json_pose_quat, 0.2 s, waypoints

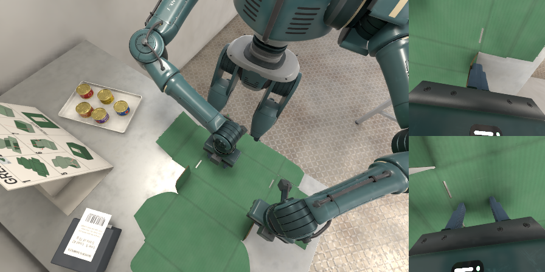R 409 28 15, 0 0 -100, 11 99 0, 55. L 540 220 76, 1 1 -100, 11 99 1, 0. Base. Camera 646 51 670, -41 -15 -90, -47 88 6
{"right": {"position": [0.409, 0.028, 0.015], "rotation": [0.000, 0.053, 0.999, 0.000], "gripper": 0.055}, "left": {"position": [0.540, 0.220, 0.076], "rotation": [0.003, 0.055, 0.999, 0.003], "gripper": 0.000}, "base": [0.000, 0.000, 0.000]}

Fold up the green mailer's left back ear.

{"right": {"position": [0.409, 0.028, 0.003], "rotation": [0.002, 0.052, 0.999, 0.003]}, "left": {"position": [0.538, 0.184, 0.046], "rotation": [0.003, 0.053, 0.999, 0.001]}, "base": [-0.001, 0.000, 0.000]}
